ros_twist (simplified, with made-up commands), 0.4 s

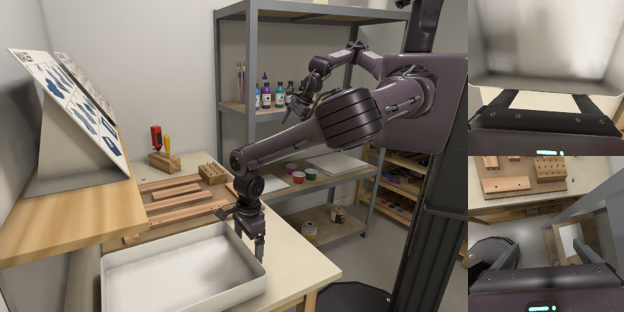R 462 -166 264, 40 8 -91, 68 -69 23, 110. L 412 404 40, 0 0 -100, 80 -61 0, 110. Base. Camera 160 989 574, 42 -83 -36, -89 -45 -1

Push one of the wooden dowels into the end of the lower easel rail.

right_twist: {linear: {x: 0.000, y: 0.001, z: 0.000}, angular: {x: 0.00, y: 0.00, z: 0.00}}
right_gripper: {position: 0.110}
left_twist: {linear: {x: 0.064, y: 0.082, z: 0.009}, angular: {x: 0.00, y: 0.00, z: 0.00}}
left_gripper: {position: 0.110}
cmd_vel: {linear: {x: 0.000, y: 0.000}, angular: {z: 0.000}}
